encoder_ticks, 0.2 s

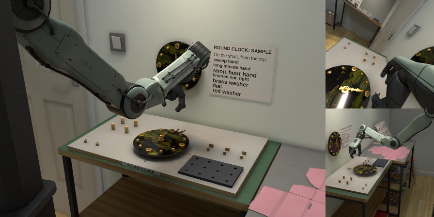R joints 30 38 70 38 -101 -74, 674 -195 1003, 0 0 -100, 59 81 0, 38, tips 19 17 139, 20 96 140, 8 52 89, -14 48 79. Torso joints 741. Base. Camera -572 -467 1517, 90 22 -38, 23 -97 -2
2387,2485,2844,2478,900,1205,38,19,17,139,20,96,140,8,52,89,-14,48,79,741,0,0,2048

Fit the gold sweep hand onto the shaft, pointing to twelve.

done
